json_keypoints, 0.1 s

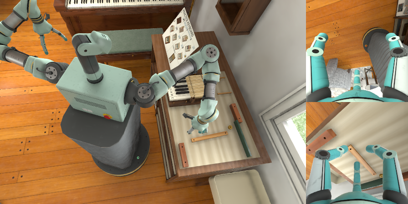R 69 -521 112, -1 1 -100, 78 -63 -1, 52, tips 0 -34 147, 29 17 147, -29 17 146. L 289 453 300, 0 0 -100, 64 -77 0, 142, tips 0 82 147, 71 -41 147, -71 -41 147. Base. Camera -339 -325 1082, 47 8 -88, 27 -96 5
{"right": {"points": [69.9, -522.9, 232.1, 40.9, -499.1, 112.6, 96.7, -543.9, 111.5], "thumb": [0.0, -33.6, 146.8], "index": [29.3, 16.9, 146.8], "middle": [-29.4, 16.9, 146.4]}, "left": {"points": [289.3, 453.9, 420.3, 341.2, 391.5, 300.4, 236.8, 515.5, 300.3], "thumb": [0.0, 82.0, 146.6], "index": [71.1, -41.0, 146.5], "middle": [-71.1, -41.0, 146.5]}, "base": [0.0, 0.0, 0.000]}

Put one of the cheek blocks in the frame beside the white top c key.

{"right": {"points": [-4.0, -519.4, 219.2, -25.6, -489.7, 99.4, 17.4, -547.4, 99.0], "thumb": [0.0, -33.8, 147.0], "index": [29.0, 16.6, 146.8], "middle": [-29.5, 16.9, 146.3]}, "left": {"points": [289.4, 453.7, 420.4, 341.2, 391.4, 300.4, 236.8, 515.4, 300.4]}}
